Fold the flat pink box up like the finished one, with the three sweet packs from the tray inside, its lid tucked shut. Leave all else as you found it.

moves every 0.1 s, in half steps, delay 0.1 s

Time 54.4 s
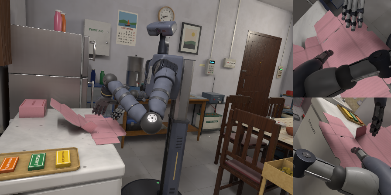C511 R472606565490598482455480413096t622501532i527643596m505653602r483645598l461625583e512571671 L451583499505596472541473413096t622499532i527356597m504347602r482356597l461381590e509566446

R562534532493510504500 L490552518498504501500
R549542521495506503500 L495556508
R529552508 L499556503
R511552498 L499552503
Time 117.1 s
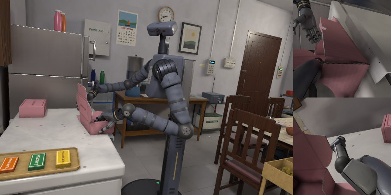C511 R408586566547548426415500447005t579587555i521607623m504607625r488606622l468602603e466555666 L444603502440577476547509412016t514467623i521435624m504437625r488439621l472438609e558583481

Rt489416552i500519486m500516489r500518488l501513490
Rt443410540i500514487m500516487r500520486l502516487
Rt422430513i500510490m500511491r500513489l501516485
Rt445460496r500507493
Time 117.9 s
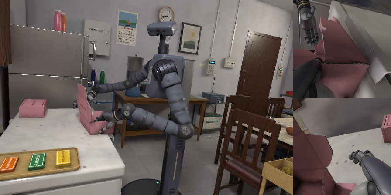C511 R408586566547548426415500447096t518463608i521630607m504630608r487631604l469625584e466555666 L444603502440577476547509412016t514467623i521435624m504437625r488439621l472438609e558583481

R509516485499500498500t497500499
R520534464498500497500
R527544452496500498500e502524477
R528544454496500498500
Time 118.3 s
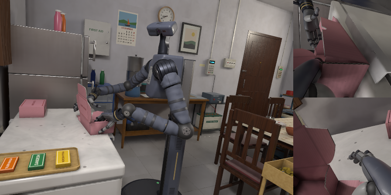C511 R411591561547547425415501447096t515463606i521630607m504630608r487631604l470624585e466558664 L444603502440577476547509412016t514467623i521435624m504437625r488439621l472438609e558583481

R527534457
R527520457
R523510462
R518506468
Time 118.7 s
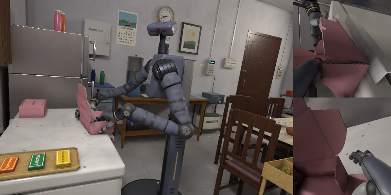C511 R418597551548545425415501447096t515463606i521630607m504630608r487631604l470624585e467562660 L444603502440577476547509412016t514467623i521435624m504437625r488439621l472438609e558583481

R513502473
R516500476
R509500485
R503500493 Lt503468485m500510496
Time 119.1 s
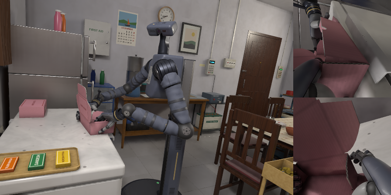C511 R421597546548545425415501447096t514463606i521630607m504630608r487631604l470624585e466563658 L444603502440577476547509412015t514467623i521435624m504437625r488439621l472438609e558583481

hold
hold
Rt501505505i500493506m500495505r500495505l502495506 L497502499t502480493i500511497m500506498r500502499
L494496502498498504500t500496499i500502500m500501500r500501500
Ri500498501m500494504r500495504l501495505 L492490503499496506500t500501500i500499500m500499500r500499500l500499500
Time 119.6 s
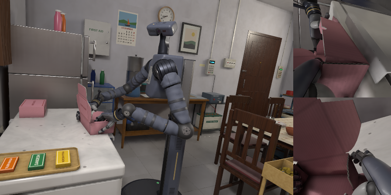C511 R421597546548545425416501446096t514464607i521629608m504629609r487630605l470623586e466563657 L444603502441577476547509412016t513467623i521435625m504437625r488439621l472438609e558583481

Rt501499498m500494504r500494504l501495505 L494486506499496506500t500501499i500497500m500497500r500497500l500497500
Rt501499498m500494504r500495504l500496504 L495486508498496504500t500500499i500496500m500496500r500495500l500495500
Rt500504502i500493504m500499500r500495504l500498502 L495486508498498504500t501504499i500493500m500494500r500491500l500491500
Rt500507505i500493505m500500499 L494486506499498503500t501513500i500483500m500487500r500488501l500485500
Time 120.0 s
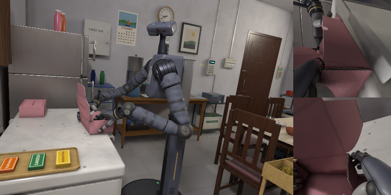C511 R421597545548545425415501447096t515464606i521628609m504623615r488622612l472616593e466563657 L442600503439574473549509414026t513474624i521432625m504434625r488436621l472435609e557584484

Rt500507506m500500499 L493486504499496503500t502514500i500481500m500488500r500488501l500485500
Rt501504503l500501499 L496486505500496504500t502511500i500485500m500491500r500490500l500491500
Rt501504503i501496502m500499501r500499501 L496488505498496504500i500499500m500496500l500496500e498506520
Rt501504503i500497502m500498501r500498501l501500500 L496488505498496504500t501501500i500507500l500499500e497506521
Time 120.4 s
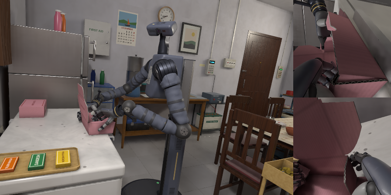C511 R421597545548545425416501446096t514470611i520622613m504623614r488619614l472615595e466563657 L441597504437572471551511415058t515489624i521412625m504421625r488422622l472418609e557585487

Rt500504503i500497502 L495488503t500493500i500502500m500501500e496506517
Rt500504503i500497502m500498501r500499501 Lt500483499i500502500m500503499r500502500l500503500e498502508
Rt500502501r500499501l499499501 Lt500481499i500502500m500504499
Rt501500500i501498501m500499501r500498501 Li500506500l500502500
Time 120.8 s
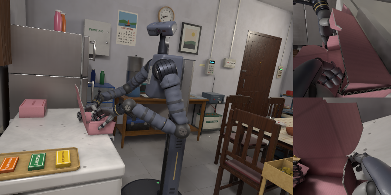C511 R421597545548545425415501447096t515474615i520619615m504621615r488618615l473614595e466563657 L440595504436571469552510415058t515490624i521413625m504420625r488420621l473418609e556586490

Rt500501501i501498502m500498502r500497502l500497502 Lt502488499i499509500
Rt500502501i501497502m500497502r500497502l500497502 Lt501491499m500503500r499502500l500502500
Rt500503502m500497502r500497502 Lt501494499i500505500m500502500
Rt501504501i500496502m500497502r500497502l500498502 Lt500496499i500503500r500502500
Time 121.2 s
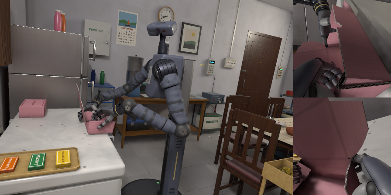C511 R421597545548545425415501447096t515475616i521617617m504618617r488615617l472611597e466563657 L440595504436571470552511415047t516482624i521416625m504424624r488422621l473420609e556586490

Rt499503502i500497502 Lt500497500i500501500m500499501
R498500504t499500500i500501500m500502499r500503498l500502498 Lt499498500
R494500509t500492496i501509494m500509494r500508494l499509492 Li500500501
R491500513t500487491i501514490m500514490r500517487l498512488 Lt500498500m500499500
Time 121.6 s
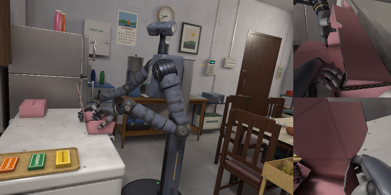C511 R421597546548545425415501447096t514478617i520615618m504616619r488613618l472610598e466563657 L440595504436571470552511415049t516483624i521416625m504424625r488424621l473422609e556586490

R490498514t501488490i500512490m500511491 Lt500499500i500501500
R482494528 Ll500501500
R472488546r500504497
R469484555l499504496
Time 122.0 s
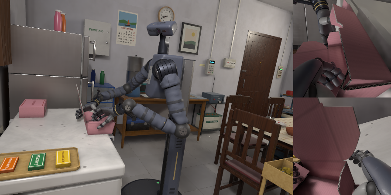C511 R418596549548545425415501447096t515464607i521629607m504630609r488629606l471619590e466563659 L440595504436571470552511415049t515483624i521415626m504423625r488424621l473422609e556586490

R471478559504500502500r500501499
R484462562510498508500l499504496e497456544
R500446559517494513500l499503496
R509448544520488516500
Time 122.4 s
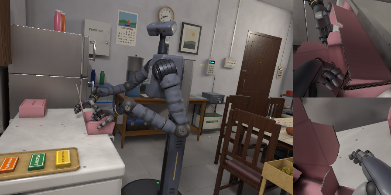C511 R412591563547549427416500446096t515464606i521630607m504630608r488631604l470623586e467557666 L440595504436571470552511415049t515483624i521415625m504423625r488424621l473422609e556586490

R512460526517482520500
R510470512517476523500l500501499
R508476505516474521500
R508480502516474521500
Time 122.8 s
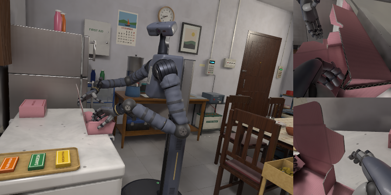C511 R414582570546566441423496436096t515464606i521630607m504630608r488631604l469625583e465548672 L440595504436571470552511415049t515483624i521415625m504423625r488424621l473422609e556586490

R509482499514474522500
R510482496513472520500
R510484494513472520500 L500500500
R509486492510474520500
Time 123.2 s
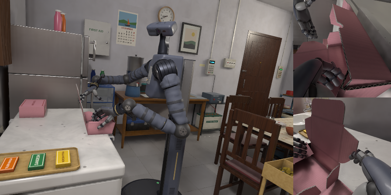C511 R416579571545579458439493421096t515464606i521630607m504630608r488631604l469625583e461544670 L440594504436571470552511415049t515483624i521415625m504423625r488424621l473422609e556586490

R510490489508472521500
R511492488507472522500
R510494486506472520500
R511496484503470519500
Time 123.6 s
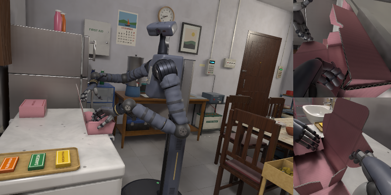C511 R418577569538588473459490409096t515464606i521630607m504630608r488631604l469625583e457543667 L440595504436571470552511415049t515483624i521415625m504423625r488424621l473422609e556586490

R510498482501470521500e484498482
R511502479498470520500e484498482
R512504478496470519500
R513506475495470518500
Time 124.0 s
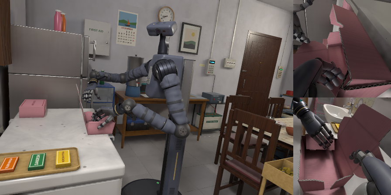C511 R420577566529594482483486402096t515464606i521630607m504630608r488631604l469625583e453542663 L440595504436571470552511415049t515483624i521415625m504423625r488424621l473422609e556586490

R511510472492470517500
R510512470491470515500
R511512472491470515500
R511512472491470515500
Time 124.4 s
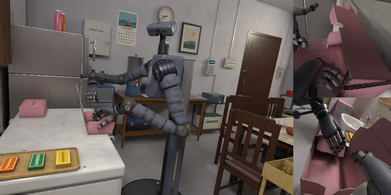C511 R422579560521596482508480402096t515464606i521630607m504630608r488631604l469625583e451545657 L440595504436571470552511415049t515483624i521415625m504423625r488424621l473422609e556586490

R511512472491470515500
R508508483494480509500
hold
hold
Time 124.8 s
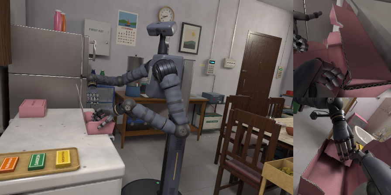C511 R424581554515597480530476408096t515464606i521630607m504630608r488631604l469625583e449548651 L440595504436571470552511415049t515483624i521415625m504423625r488424621l473422609e556586490

hold
hold
Rt502501503i503495506m500495507r498495506l494497504
Rt506510510i502495505l498491511
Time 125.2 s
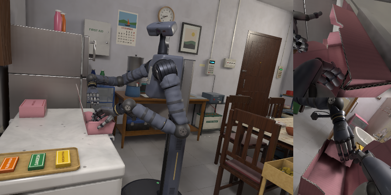C511 R424581554515597479530476408096t515464606i521630607m504630608r488631604l469625583e449548651 L440595504436571470552511415049t515483624i521415625m504423625r488424621l473422609e556586490

Rt507519514i501495505m500495506r499495506l500493508
Rt507520512i499495505m500494506r500493506l504494506
Rt508514507i499494505m500493506r501492506l503495505
Rt509506503i499494505m500491506r501490506l502494505
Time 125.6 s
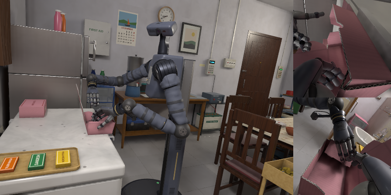C511 R424581554515597479530476408096t522480620i522624613m504624616r486625612l468617592e449548651 L440595504436571470552511415049t515483624i521415625m504423625r488424621l473422609e556586490

Rt510502500i500494504m500489505r501489506l502494505
Rt513500498i500494504m500488505r501489505l502494504
Rt515499497i500494504l502494504
Rt513500497i499494503r500496502l501495503
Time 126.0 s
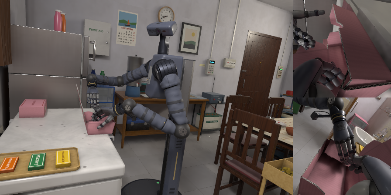C511 R424581554515597479530476408096t535486622i522616619m504611624r487611620l471610599e449548651 L440595504436571470552511415049t515483624i521415625m504423625r488424621l473422609e556586490

Rt514500497i499493503l501496503
Rt515501496i499493503
Rt514501495i500495502l500499500
R501504497497500499500t516502494i500498501
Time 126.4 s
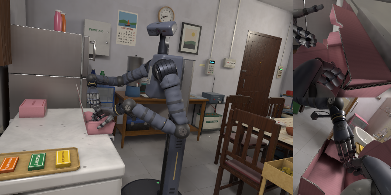C511 R424581554515597479530476408096t554486617i521608623m504607625r487607622l472604602e449548651 L440595504436571470552511415049t515483624i521415625m504423625r488424621l473422609e556586490

R501510494496500498500t515502493
R503514493496500498500t513502493
R503514493495500496500t514503492
R503514493495500496500t511502493
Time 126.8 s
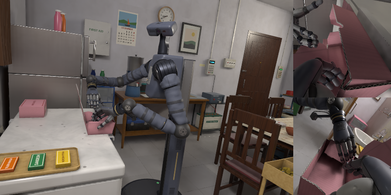C511 R425583553516596477530473408096t573489609i521606624m504607625r487607622l473601604e450550651 L440595504436571470552511415049t515483624i521415625m504423625r488424621l473422609e556586490

R503512493495500496500t510502493
R501512494493500497500t512504491
R501514494t511504491
R503514493496500498500t510504491
